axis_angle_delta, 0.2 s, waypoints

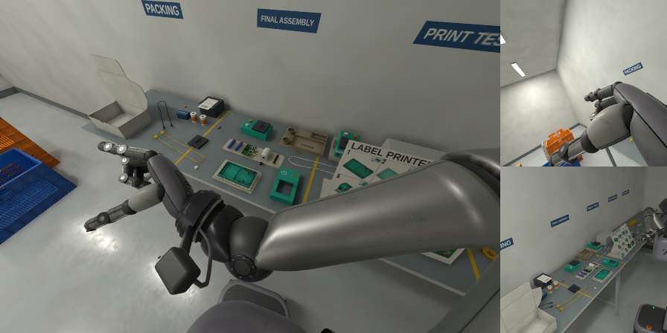R 180 232 448, -40 91 -3, 84 39 37, 60, tips 13 -11 103, 13 88 104, 5 37 62, -8 34 55. Base. Camera 122 20 620, 61 19 -77, 30 -95 0

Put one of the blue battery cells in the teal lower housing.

position: 0.0 0.0 0.0; rotation: -0.59 0.80 -0.08 0.1; thumb: 0.0 0.0 0.0; index: 0.0 0.1 0.0; middle: 0.0 0.0 0.0; ring: 0.0 0.0 0.0
base: 1.5 4.9 -1.3
